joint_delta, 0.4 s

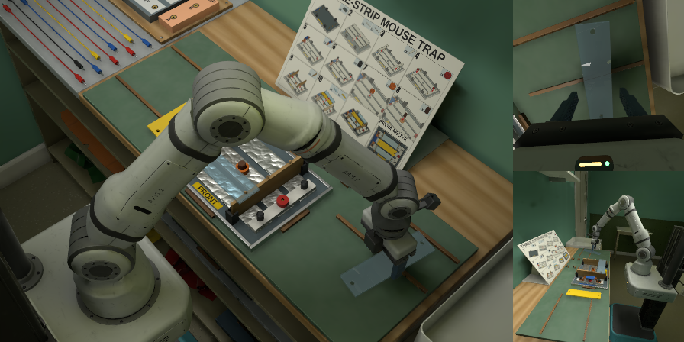R joints 35 31 106 4 40 -28, 501 -292 62, 7 0 -100, -17 -99 -2, 74. Torso joints 486. Base. Camera -121 -663 1181, 39 49 -78, 77 -63 -1

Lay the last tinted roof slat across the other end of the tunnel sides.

R499516505501477498500 B500500500
